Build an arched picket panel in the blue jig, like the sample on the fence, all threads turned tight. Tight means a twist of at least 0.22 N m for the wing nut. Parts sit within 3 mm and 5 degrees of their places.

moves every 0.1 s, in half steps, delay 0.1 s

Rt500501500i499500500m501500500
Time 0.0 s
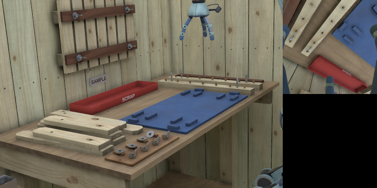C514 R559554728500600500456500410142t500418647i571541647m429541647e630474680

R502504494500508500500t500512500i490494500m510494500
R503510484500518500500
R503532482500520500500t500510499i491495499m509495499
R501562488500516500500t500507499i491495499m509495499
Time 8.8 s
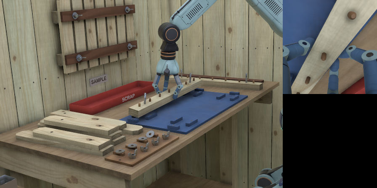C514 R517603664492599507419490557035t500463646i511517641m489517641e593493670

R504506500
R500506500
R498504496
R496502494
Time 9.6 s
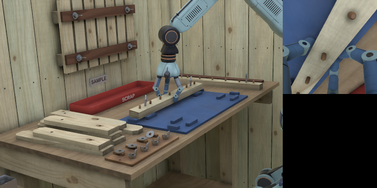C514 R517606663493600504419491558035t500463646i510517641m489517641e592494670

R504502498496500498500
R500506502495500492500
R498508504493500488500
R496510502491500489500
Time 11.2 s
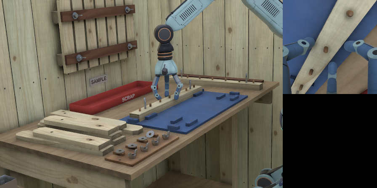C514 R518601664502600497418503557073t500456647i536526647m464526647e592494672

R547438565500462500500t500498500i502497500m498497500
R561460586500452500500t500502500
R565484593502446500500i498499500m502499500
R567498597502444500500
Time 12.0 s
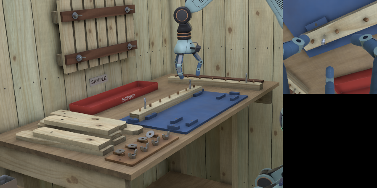C514 R544590701501600499401501487081t500452647i542524647m458524647e614481683

R570500599502444500500
R572502601502442500500
R570502599502444502500
R567504595502446502500
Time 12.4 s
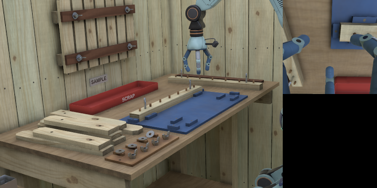C514 R559590723500600500415500447081t500452647i542524647m458524647e620479687

R565512591500448500500
R552532574500456498500
R538548555502468500500
R522550530502482500500
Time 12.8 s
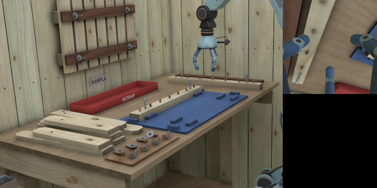C514 R571594741500600499440499420081t500452647i542524647m458524647e620481693

R509538511
R502520504
R500506500
hold
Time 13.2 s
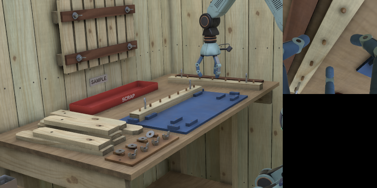C514 R573601744500600500444500417081t500452647i542524647m458524647e618482696

hold
R500512500500498500500
R500526500
R500536500
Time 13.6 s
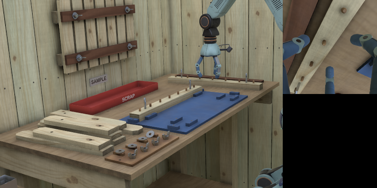C514 R574603744500600500444500417081t500452647i542524647m458524647e617483697

R500538500
R500534500
R500524500
R500512500
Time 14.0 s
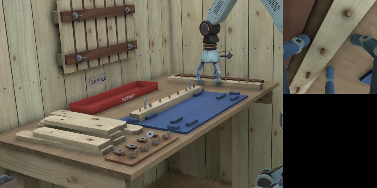C514 R573611744500600500444500417081t500452647i542524647m458524647e613486700

hold
hold
R500500500t500506500i495497500m505497500
Rt500502499i497499499m503499499
Rt500511498i486492497m514492497
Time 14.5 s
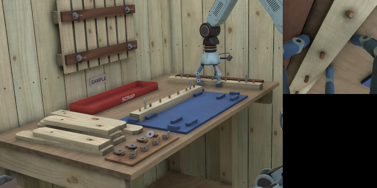C514 R573612744500600500444500417076t500455647i540523647m460523647e613486700

Rt500505500i495498500m505498500
Rt500500501i496498501m504498501
Rt500505499i494497499m506497499
Rt500518496i479488493m521488493
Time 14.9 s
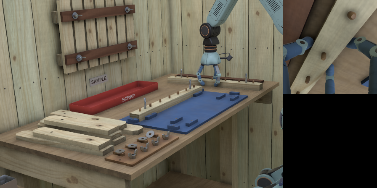C514 R573612744500600500444500417063t500458647i533519647m467519647e613486700

Rt500526492i472483487m528483487
Rt500520494i482488492m518488492
Rt500525491i488485493m512485493
Rt500527490i494484495m506484495
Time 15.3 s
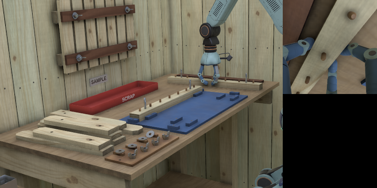C514 R573612744500600500444500417039t500462646i515516641m485516641e613486700

R500498500i494483495m506483495
R500492500i495482495m505482495
R500478500t500525491
R500460500
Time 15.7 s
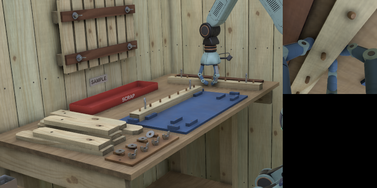C514 R573611744500600500444500417039t500462646i515515642m485515642e614486699

R500436498i496481494m504482494
R497418490500504500500i497482495m503482495
R492420469500516500500
R486430445498528500500i498482495m501482495
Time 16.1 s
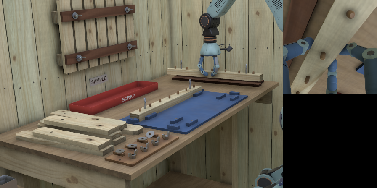C514 R573596742500600500442500419039t500461646i516514642m485514642e621480692

R485448431498534502500
R485470427498534502500i499481495m500481495
R484484425498536502500
R485494427498536502500t500528490i501481496m499481496
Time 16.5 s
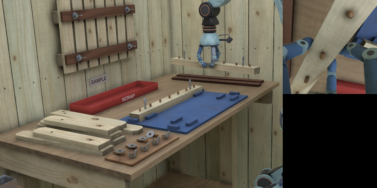C514 R570587727498600499423498436039t500460646i516514642m484514642e628475682

R484498425498536502500
R482498425498536502500i502481496m498481496
R483498427498536502500
R484498425498538502500t500527491i486489491m513489491
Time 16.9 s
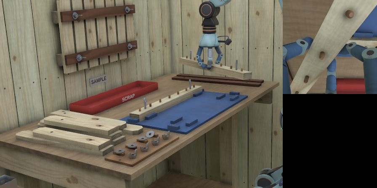C514 R566587711496600500409496460039t500459646i516513643m484513643e631474678

R484498425498536502500
R485498427498536502500
R485498427498536502500i492486493m509486493
R485498427500536502500i493487494m508487494
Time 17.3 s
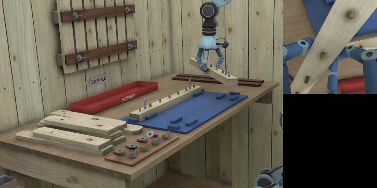C514 R563587694494600501401494487035t500461646i511515641m488515641e634473676

R484498425500536502500
R484498425498536504500
R484498425498538504500
R484498425500538502500
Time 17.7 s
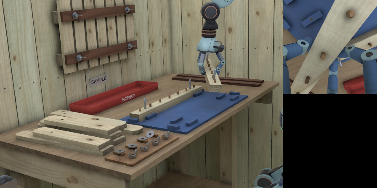C514 R560587678492600503401492514035t500461646i511515641m489515641e633473675

R484500425500536502500
R482498425500536502500
R485498427500536502500
R484500425500536502500
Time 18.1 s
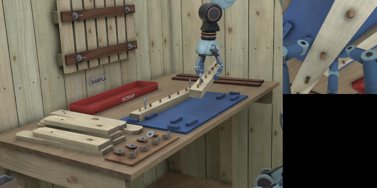C514 R556587661492599506409490540035t500461646i511515641m489515641e628474673

R482506421500528502500
R482518419500518500500
R487542433498510500500
R491562457
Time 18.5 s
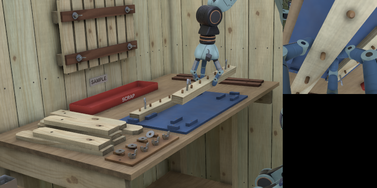C514 R552590644492599508418489556035t500461646i510515641m489515641e619477667

R497560480
R500546496
R502524502
hold
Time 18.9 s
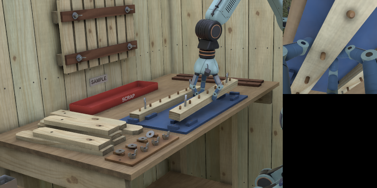C514 R551602640492599508419489557035t500461646i510515641m489515641e612480664

hold
hold
R500498500
R500502500498500500500
R500508500496500498500
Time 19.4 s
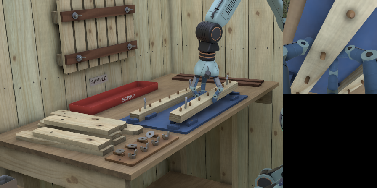C514 R552603640492599507419489557035t500461646i510515641m489515641e611480664

R502510500
R500508500498500500500
R500508500
R500504498
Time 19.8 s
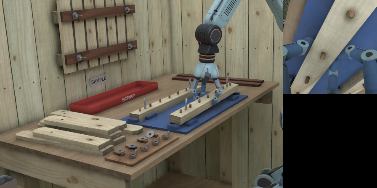C514 R552605640492600505419491557035t500461646i510515641m489515641e610481664

R498502494
R498502494498500500500
R500502498
R504500500
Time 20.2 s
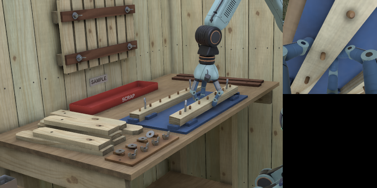C514 R551606639492600504419491557034t500461646i510515641m489515641e609482664

R508500497498500500500
R504502498496500498500
R500506500496500494500
R498510502493500490500
